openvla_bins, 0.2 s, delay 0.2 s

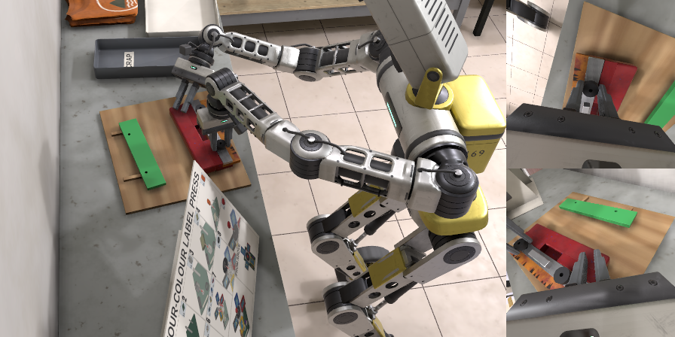R -195 -167 1780, -39 92 -9, -90 -36 24, 14. L -83 -64 1698, -5 64 77, -92 27 -28, 26. Base. Camera 1314, 5 -64 -77

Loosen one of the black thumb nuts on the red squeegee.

128 128 128 128 128 128 33 128 128 128 128 128 128 84 128 128 128
